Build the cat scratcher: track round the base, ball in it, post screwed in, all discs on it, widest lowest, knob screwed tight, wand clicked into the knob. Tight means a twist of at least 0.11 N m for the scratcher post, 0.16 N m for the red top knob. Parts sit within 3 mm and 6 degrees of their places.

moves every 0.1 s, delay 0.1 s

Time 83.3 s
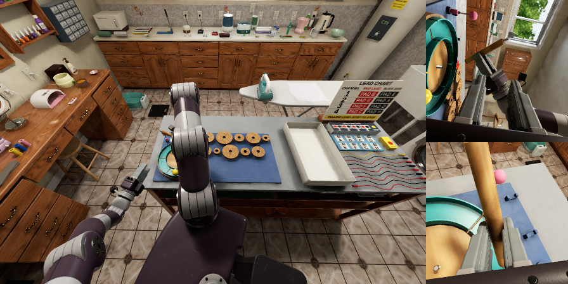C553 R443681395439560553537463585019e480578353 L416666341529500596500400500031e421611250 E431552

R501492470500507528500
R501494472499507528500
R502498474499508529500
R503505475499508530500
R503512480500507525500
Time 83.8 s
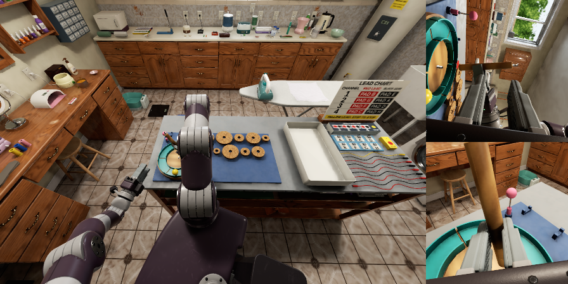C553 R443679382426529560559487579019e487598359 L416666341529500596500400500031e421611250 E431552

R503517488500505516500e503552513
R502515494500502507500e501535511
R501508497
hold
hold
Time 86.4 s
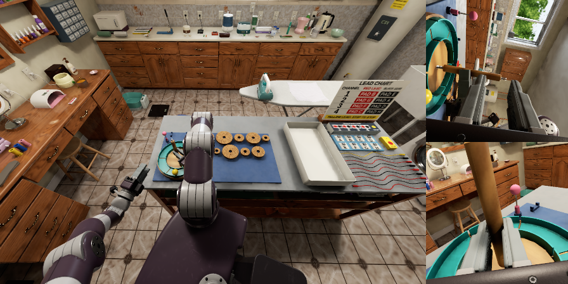C553 R444686377425514564565499576019e489613362 L416666341529500596500400500031e421611250 E431552

R502502500
R501502499
R501502499
R501502499
R500502499
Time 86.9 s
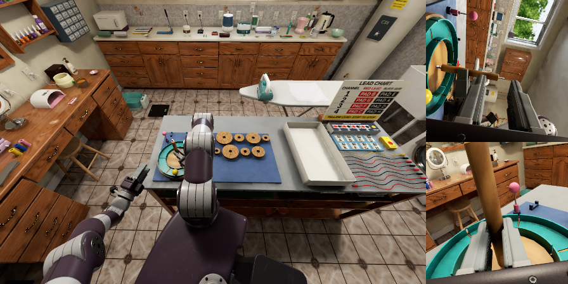C553 R444688377425514564565499576019e489615362 L416666341529500596500400500031e421611250 E431552

R500501499
hold
hold
R501501499
R501502498
R500502499
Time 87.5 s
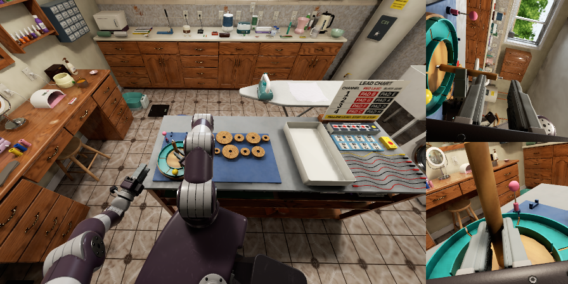C553 R444689378425514564565499576019e489616362 L416666341529500596500400500031e421611250 E431552

R500502499500500500515
hold
hold
hold
R503498497500501500500
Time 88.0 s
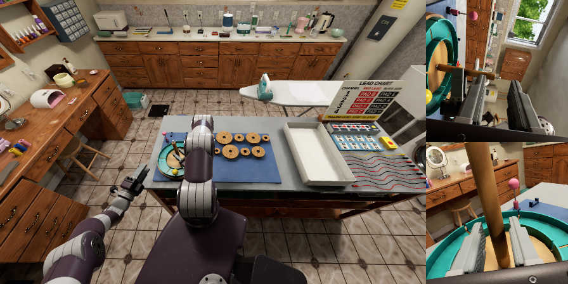C553 R444690377425514564565500576034e489617362 L416666341529500596500400500031e421611250 E431552

R512495490500504500500
R520492484502506498500
R520492484509504486500
R515492488516499473500
R510493492519495466500
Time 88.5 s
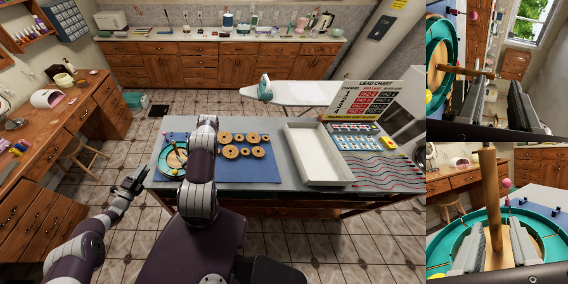C553 R452687372432521570566477571034e495614360 L416666341529500596500400500031e421611250 E431552

R507493493520491464500 L500499499
R505492494520488462500
R505491496520486461500
R504491496519485462500
R502490496517484465500
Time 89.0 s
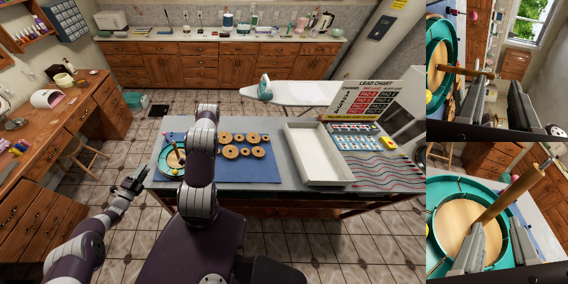C553 R455684369439541567513421560034e493597358 L416666341529500596500400500031e421611250 E431552

R501490497516483466500
R501490498516481467500
R501490499516478466500
R501489499516476465500
R502489498515475465500
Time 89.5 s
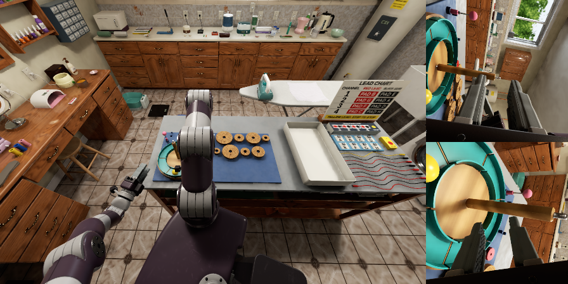C553 R456679369447559561443422525034e487578352 L416666341529500596500400500031e421611250 E431552

R502489498515475466500
R501489498514475468500
R501490498512475470500
R502489498511473470500
R502488498510471470500
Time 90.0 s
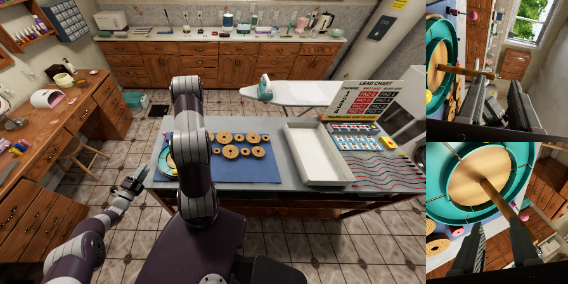C553 R457673369458573555409468473034e480562341 L416666341529500596500400500031e421611250 E431552

R502488498510469469500
R502487499510468469500
R501487499508468470500
R501487500506468472500
R500488500505466473500
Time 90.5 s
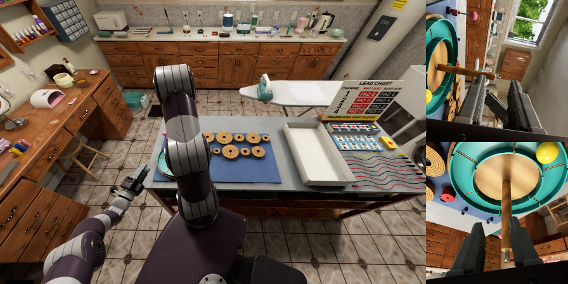C553 R457667369472584546439522424034e477550328 L416666341529500596500400500031e421611250 E431552

R499488501504465474500
R497488502503464475500
R496489504502463476500
R494491505500462477500
R493492505499463479500
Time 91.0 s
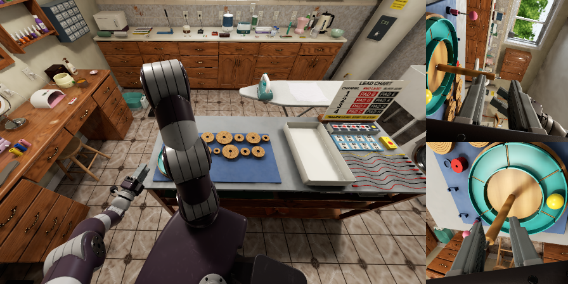C553 R455661371485592535515537408034e475545321 L416666341529500596500400500031e421611250 E431552

R493494505498464481500
R494495505497465483500
R492496506496465485500
R491498506494464487500
R491500506493462488500
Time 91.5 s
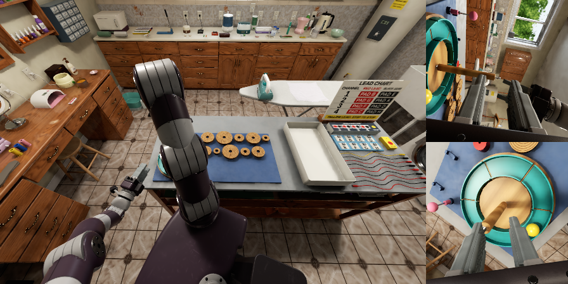C553 R450659374495598522578517439034e471546324 L416666341529500596500400500031e421611250 E431552

R492502505492462490500
R492505504492462493500
R493508503491463495500
R495513501492467497500
R497517500493473499500
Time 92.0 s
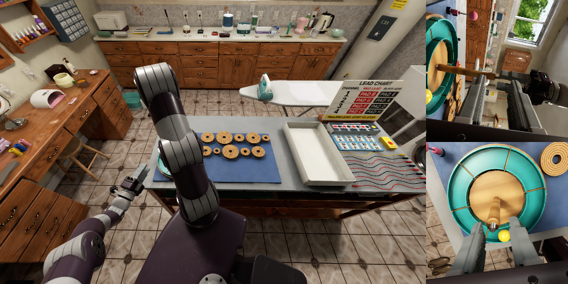C553 R446663376499600504600500502034e466553332 L416666341529500596500400500031e421611250 E431552

R499520499496484500500
R500520499
R501512499
R501503498
hold
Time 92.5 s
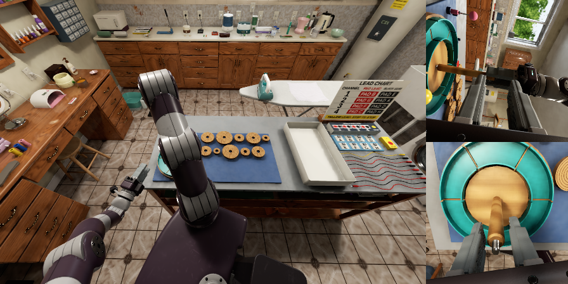C553 R446672376499600500599501516034e464558337 L416666341529500596500400500031e421611250 E431552

hold
R500499499500500499494
R499499500
R499499499500500500497
hold
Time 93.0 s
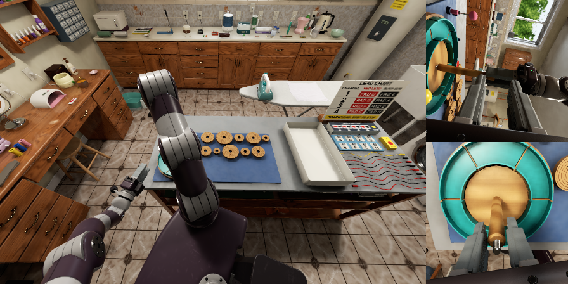C553 R445672376500600500599500516027e464559337 L416666341529500596500400500031e421611250 E431552

hold
hold
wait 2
R500499499500500500493
hold
R500499499500500500493
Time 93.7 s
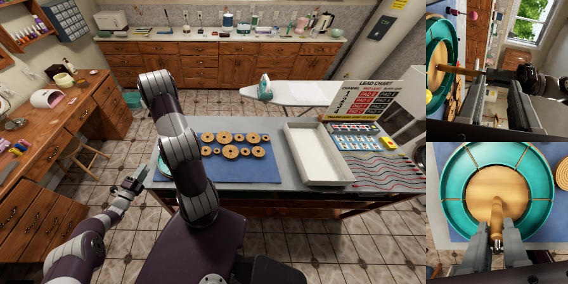C553 R445672377500600500599500516020e464559337 L416666341529500596500400500031e421611250 E431552

hold
R500500499501504500493
R500501499500512500500
R500502499500525500500
R500502499500540500500
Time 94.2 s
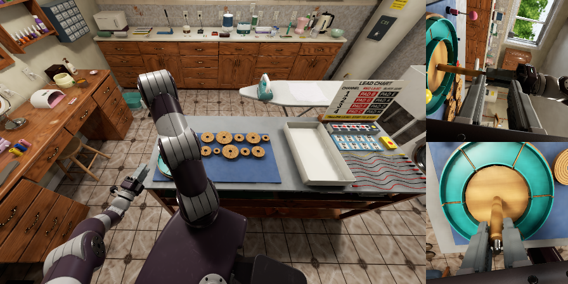C553 R445672377500600500600500497019e463559338 L416666341529500596500400500031e421611250 E431552

R500502499500549500500
R500502499500552500500
R500502499500553500500
R500502499500553500500
R500502499500553500500
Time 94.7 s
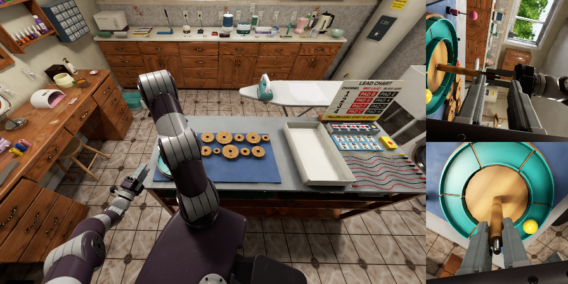C553 R445672377500600500556500417019e463559338 L416666341529500596500400500031e421611250 E431552

R500502499500553500500
R500502499500553500500
R500502499500553500500
R500502499500553500500
R500502499500554500500
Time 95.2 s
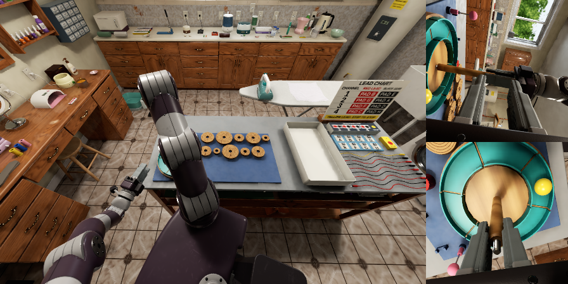C553 R445672377500600500462500408019e463559338 L416666341529500596500400500031e421611250 E431552

R500502499500554500500
R500502499500553500500
R500502499500553500500
R500502499500553500500
R500502499500553500500
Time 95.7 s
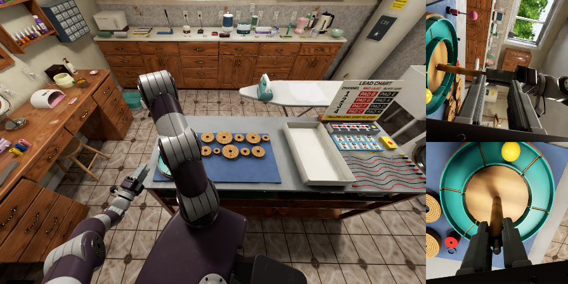C553 R445672377500600500402500481019e463559338 L416666341529500596500400500031e421611250 E431552

R500502499500553500500
R500502499500553500500
R500502499500553500500
R500502499500553500500
R500502499500553500500
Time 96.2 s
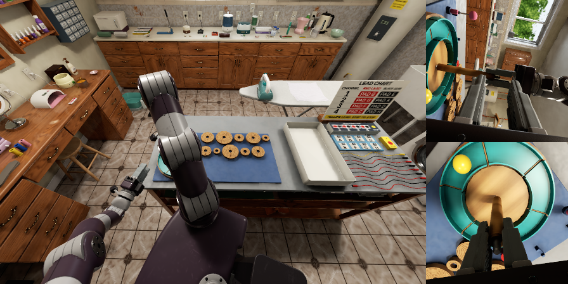C553 R445672377500600500438500578019e463559338 L416666341529500596500400500031e421611250 E431552

R500502499500553500500
R500502499500553500500
R500502499500553500500
R500502499500553500500
R500502499500553500500
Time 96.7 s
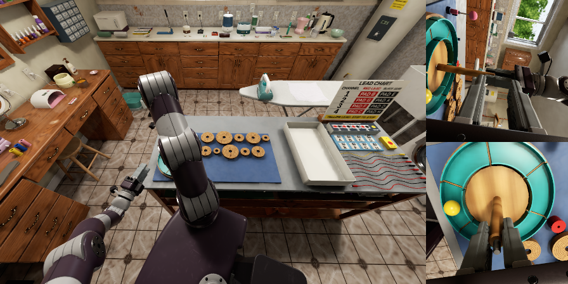C553 R445672377500600500521500598019e464559338 L416666341529500596500400500031e421611250 E431552

R500502499500553500500
R500502499500541500500
R500502499500520500500
hold
R500502499500501500500
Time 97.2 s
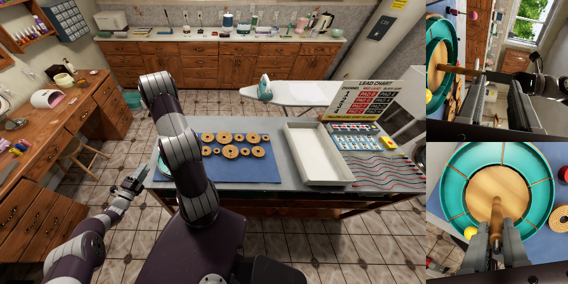C553 R445672377500600500570500571019e464560338 L416666341529500596500400500031e421611250 E431552

hold
hold
R500501499500500500510
R500499499500497500507
R500499499500478500500
R501498498501458500500
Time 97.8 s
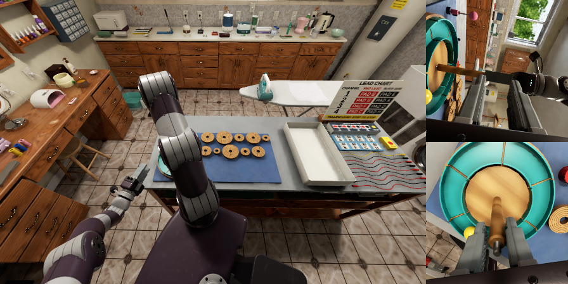C553 R445672377500600500553500585026e464559337 L416666341529500596500400500031e422611249 E431552

R501498498500449500500
R501498498500447500500
R501499499500447500500
R500499499500447500500
R500499499500447500500
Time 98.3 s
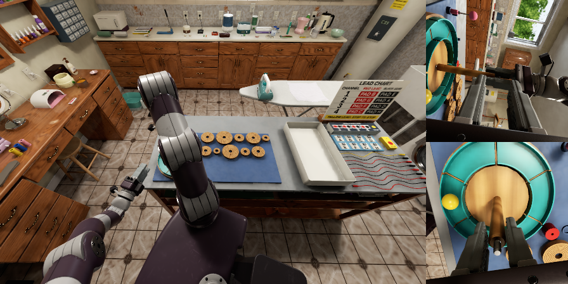C553 R445672377500600500458500591026e464559337 L416666341529500596500400500031e421611250 E431552

R501499499500447500500
R501499499500447500500
R501499499499447500500
R501499499499447500500
R500499499500447500500
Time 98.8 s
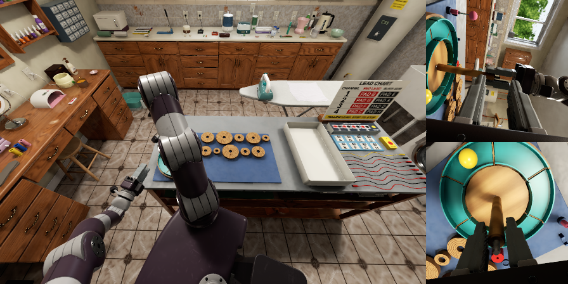C553 R445672377500600500403500524026e464560337 L416666341529500596500400500031e421611250 E431552

R500498498500447500500
R501498498500447500500
R501499499500447500500
R501500499500447500500
R500499499500447500500
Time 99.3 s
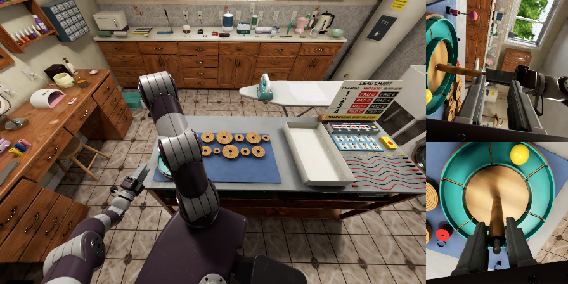C553 R445672377500600500427500431026e464560337 L416666341529500596500400500031e421611250 E431552

R500499499500447500500
R501499498500447500500
R501499498500447500500
R501498499500447500500
R500498499500447500500
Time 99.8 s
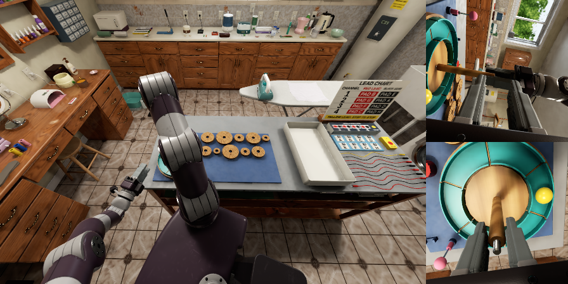C553 R445672377500600500518500402026e464560337 L416666341529500596500400500031e421611250 E431552

R500499499500447500500
R501499498500447500500
R501499498500448500500
R501499499500447500500
R501499499500447500500
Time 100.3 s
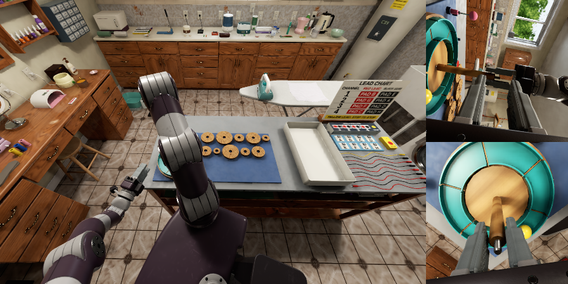C553 R445672377500600500596499471026e464560337 L416666341529500596500400500031e421611250 E431552

R501499498500451501500
R500499499500469501500
hold
hold
R501498498501500500493
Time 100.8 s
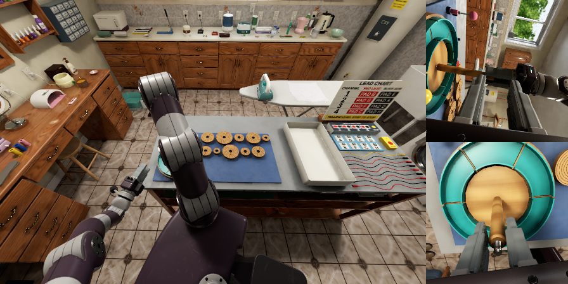C553 R445672377500600500600500508026e464560337 L416666341529500596500400500031e421611250 E431552

hold
R500498498500500500493
hold
R500499498500502500493
R500500498500508500500
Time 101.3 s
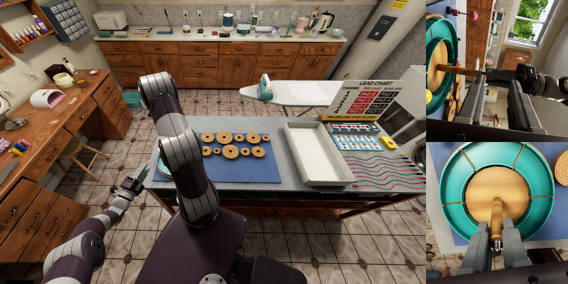C553 R445672377500600500600500508019e464560336 L416666341529500596500400500031e421611249 E431552

R500501498500518500500
R500501498500534500500
R500502498500548500500
R500502498500555500500
R500502498500556500500
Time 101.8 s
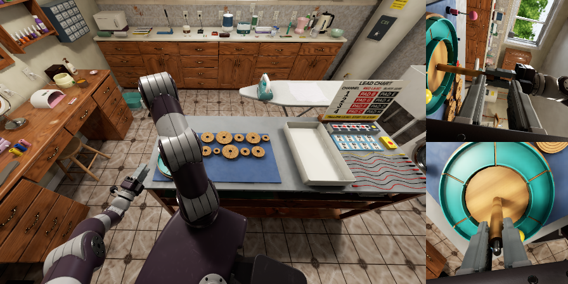C553 R445672377500600500583500444019e464560337 L416666341529500596500400500031e421611250 E431552

R500502499500556500500
R500502499500556500500
R500502499500557500500
R499502499500557500500
R499502499500557500500
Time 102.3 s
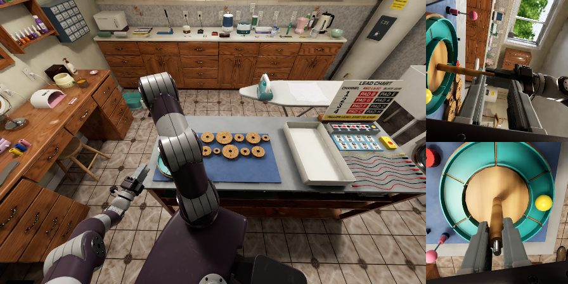C553 R445672377500600500493500400019e464560337 L416666341529500596500400500031e421611250 E431552

R499502499500556500500
R499502499500556500500
R499502499500557500500
R500502499500557500500
R500502499500556500500
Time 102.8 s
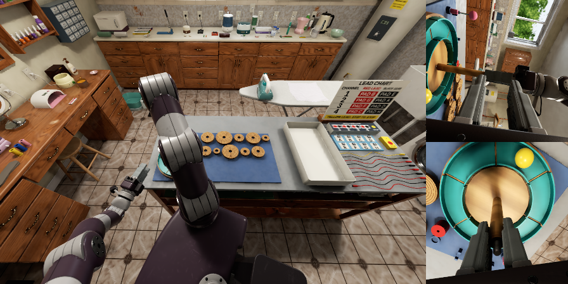C553 R445672377500600500410500456019e464560337 L416666341529500596500400500031e421611250 E431552

R500502500500556500500
R500502500500556500500
R500502500501557500500
R500502500501557500500
R500502500500556500500
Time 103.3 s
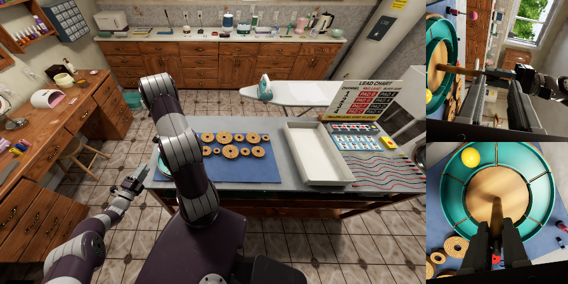C553 R445672377500600500417500556019e464560337 L416666341529500596500400500031e421611250 E431552

R500502499500556500500
R500502499500557500500
R501502499500557500500
R501502499500556500500
R501502499500556500500
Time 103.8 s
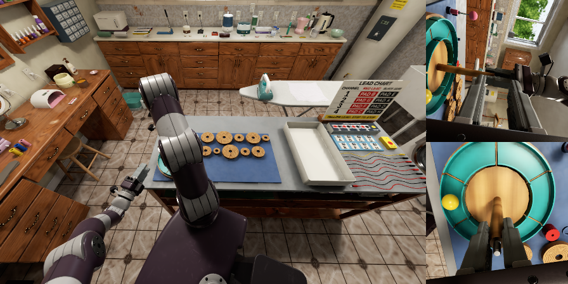C553 R445672377500600500517500599019e464561337 L416666341529500596500400500031e421611250 E431552

R501502499500557500500
R501502499500553500500
R501502499500533500500
R501502498500512500500
hold
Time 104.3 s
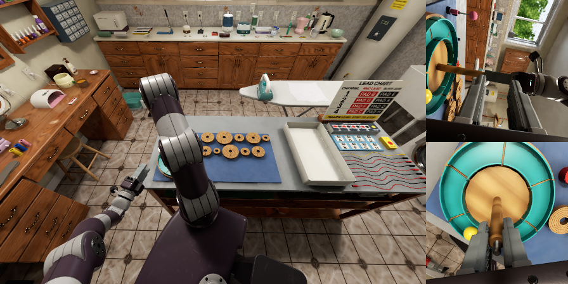C553 R445672377500600500570500571019e464561337 L416666341529500596500400500031e421611250 E431552

hold
R501500499500501500510
R501499498500497500507
R501498498500478500500
R501498498500458500500
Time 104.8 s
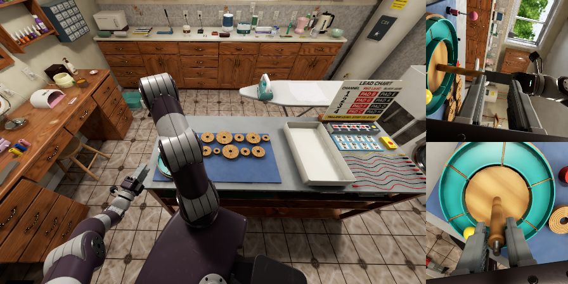C553 R445672376500600500560500580026e464560336 L416666341529500596500400500031e421611250 E431552

R501498499500449500500
R500499499500447500500
R500499499500447500500
R500499499500447500500
R501499499500447500500
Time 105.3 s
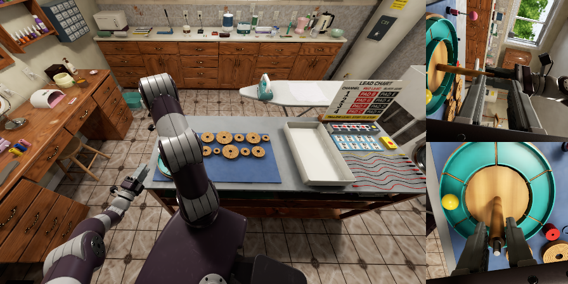C553 R445672377500600500467500594026e464560336 L416666341529500596500400500031e421611250 E431552

R501499498500447500500
R501499498500447501500
R500498499500447500500
R501498499500447500500
R501499499500447500500
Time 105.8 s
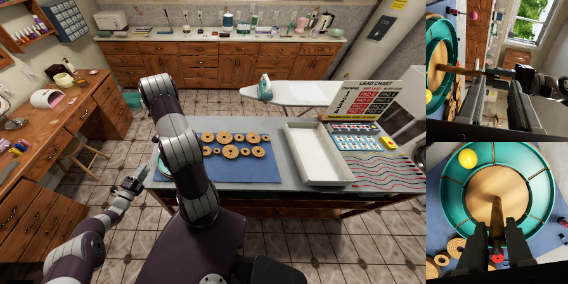C553 R445672377500600500403500524026e464560336 L416666341529500596500400500031e421611250 E431552

R501499499500447500500
R500499499500447500500
R500499498500447500500
R501499498500447500500
R501499499500447500500
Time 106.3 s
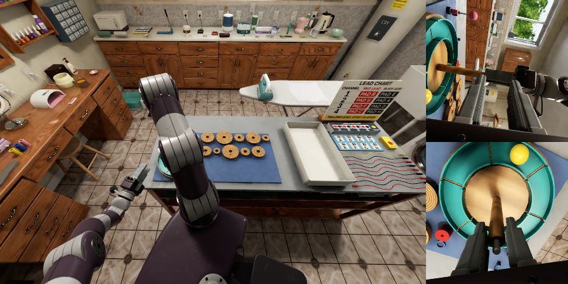C553 R445672377500600500427500431026e465560336 L416666341529500596500400500031e421611250 E431552

R501499499500448500500
R501499498500447499500
R501499498500447500500
R500499499500447500500
R500499499500447500500
